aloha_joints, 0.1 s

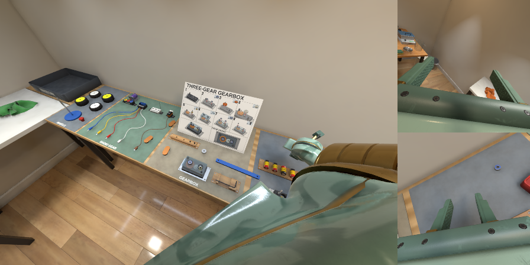R joints -44 31 36 113 26 -73 -90, 183 -648 87, 22 -65 -72, -95 -32 0, 44. L joints 67 24 43 139 109 121 -59, 221 635 610, 32 95 -7, 91 -28 29, 110. Torso joints 427. Base. Head -31 48. Camera 105 -41 640, 57 -34 -75, -52 -85 0
[1.163, 0.414, 0.751, 2.425, 1.907, 2.108, -1.034, 1.00, -0.765, 0.547, 0.628, 1.979, 0.451, -1.271, -1.573, 0.40, 0.427, 0.000, 0.000, 0.000, -0.546, 0.846]

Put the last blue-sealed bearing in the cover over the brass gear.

[1.160, 0.412, 0.753, 2.426, 1.909, 2.106, -1.032, 1.00, -0.709, 0.570, 0.703, 1.831, 0.496, -1.302, -1.551, 0.41, 0.427, 0.000, 0.000, 0.000, -0.544, 0.846]
